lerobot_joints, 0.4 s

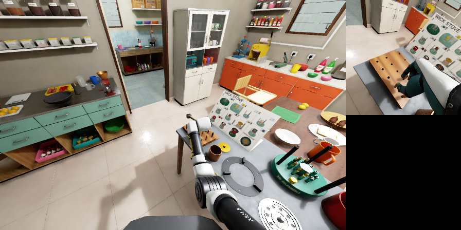R joints 35 -7 65 -22 -64 45, 646 -195 104, 12 17 -98, 81 -58 0, 11, tips 15 29 124, 15 65 125, 6 44 74, -10 40 66, -21 39 59. Torso joints 413. Base. Head -1 39. Camera 82 -4 727, 77 -1 -64, -2 -100 0
{"j1.pos": 35.2, "j2.pos": -7.5, "j3.pos": 65.1, "j4.pos": -22.3, "j5.pos": -64.3, "j6.pos": 45.0, "grip.pos": 11, "thumb_x.pos": 14.9, "thumb_y.pos": 28.8, "thumb_z.pos": 124.1, "index_x.pos": 15.4, "index_y.pos": 65.3, "index_z.pos": 125.2, "middle_x.pos": 6.2, "middle_y.pos": 43.9, "middle_z.pos": 73.9, "ring_x.pos": -9.7, "ring_y.pos": 40.5, "ring_z.pos": 65.6, "little_x.pos": -21.3, "little_y.pos": 38.7, "little_z.pos": 59.5, "t1.pos": 413.3, "forward.pos": 0.0, "left.pos": 0.0, "turn_left.pos": 0.0, "pan.pos": -0.9, "tilt.pos": 39.0}

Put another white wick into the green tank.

{"j1.pos": 34.9, "j2.pos": -7.3, "j3.pos": 65.4, "j4.pos": -22.2, "j5.pos": -64.4, "j6.pos": 44.9, "grip.pos": 11, "thumb_x.pos": 15.6, "thumb_y.pos": 28.8, "thumb_z.pos": 124.1, "index_x.pos": 15.3, "index_y.pos": 64.4, "index_z.pos": 125.1, "middle_x.pos": 6.1, "middle_y.pos": 44.1, "middle_z.pos": 73.6, "ring_x.pos": -9.8, "ring_y.pos": 40.5, "ring_z.pos": 65.4, "little_x.pos": -21.0, "little_y.pos": 38.9, "little_z.pos": 58.7, "t1.pos": 413.3, "forward.pos": -0.1, "left.pos": -0.1, "turn_left.pos": 0.0, "pan.pos": -0.9, "tilt.pos": 39.0}
